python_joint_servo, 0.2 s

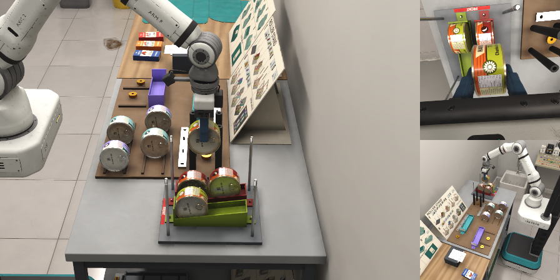R joints 14 32 95 0 53 -13, 605 -130 234, -1 0 -100, 0 100 0, 43. Torso joints 610. Base. Camera 616 -1439 1044, 0 84 -54, 100 0 1
arm.servo_j([0.236, 0.556, 1.661, 0.004, 0.931, -0.235])
arm.gripper.move(0.043)
torso.move(0.610)
base.move(0.000, 0.000, 0.000)

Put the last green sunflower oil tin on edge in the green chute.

arm.servo_j([0.292, 0.667, 1.520, 0.001, 0.955, -0.288])
arm.gripper.move(0.036)
